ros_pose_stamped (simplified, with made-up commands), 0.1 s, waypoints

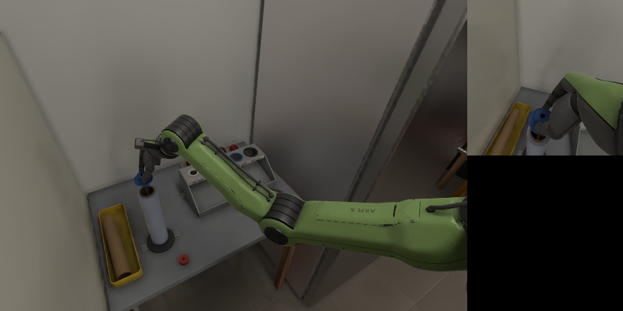R 741 -240 322, 28 31 -91, 74 -67 0, 12, tips 15 27 124, 15 65 125, 7 45 63, -10 42 56. Base. Camera 332 137 813, 28 -71 -64, -92 -38 2
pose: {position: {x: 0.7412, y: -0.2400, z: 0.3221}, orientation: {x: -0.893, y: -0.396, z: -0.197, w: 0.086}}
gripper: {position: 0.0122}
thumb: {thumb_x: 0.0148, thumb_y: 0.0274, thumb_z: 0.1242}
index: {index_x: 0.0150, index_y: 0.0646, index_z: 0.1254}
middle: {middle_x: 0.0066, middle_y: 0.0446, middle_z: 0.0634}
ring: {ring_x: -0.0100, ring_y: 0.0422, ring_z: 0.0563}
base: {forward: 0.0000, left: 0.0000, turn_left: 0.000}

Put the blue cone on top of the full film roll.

pose: {position: {x: 0.7412, y: -0.2402, z: 0.3089}, orientation: {x: -0.890, y: -0.401, z: -0.197, w: 0.089}}
gripper: {position: 0.0000}
thumb: {thumb_x: 0.0161, thumb_y: 0.0392, thumb_z: 0.1214}
index: {index_x: 0.0172, index_y: 0.0539, index_z: 0.1218}
middle: {middle_x: 0.0065, middle_y: 0.0441, middle_z: 0.0635}
ring: {ring_x: -0.0099, ring_y: 0.0415, ring_z: 0.0567}
base: {forward: 0.0001, left: 0.0000, turn_left: 0.000}
